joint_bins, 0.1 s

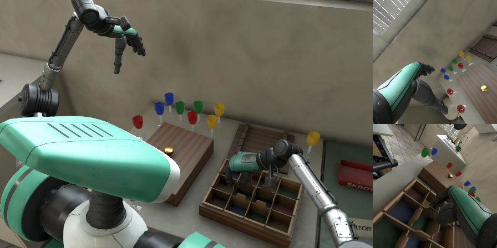R joints 108 58 -93 103 130 -64 -64, 496 -114 73, -2 13 -99, -16 98 13, 4, tips 14 36 124, 24 56 125, 6 55 126, -10 43 56, -22 42 51. L joints 119 51 -47 96 76 -116 36, 517 265 395, 0 1 -100, -100 -1 0, 96, tips 15 12 123, 21 -106 124, 4 -106 125, -13 -107 122, -28 -104 102. Torso joints 151. Base. Camera -97 -338 880, 62 41 -66, 53 -85 -4

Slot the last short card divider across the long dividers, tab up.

133 122 132 127 133 119 131 42 128 123 128 128 132 128 128 133 128 128 127 130 128 127 130 128 128 128 128 128 128 128 255 128 128 128 128 128 128 128 128 128 128 128 128 128 128 128 128 128 128 128
